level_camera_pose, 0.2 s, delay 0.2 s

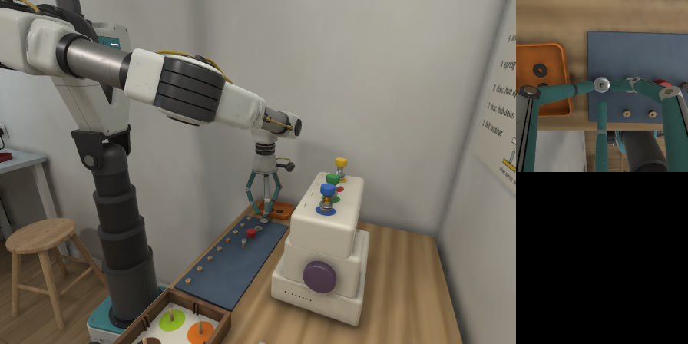R 23 448 787, 0 100 0, -81 0 -59, 25, tips 0 -19 199, 17 9 199, -16 9 199. Base. Camera 500, 0 36 93, 100 -1 0
R506612447500600500419500441025t500500500i500500500m500500500 B500500500

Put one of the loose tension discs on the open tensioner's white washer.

R506616447i499500500m501500500
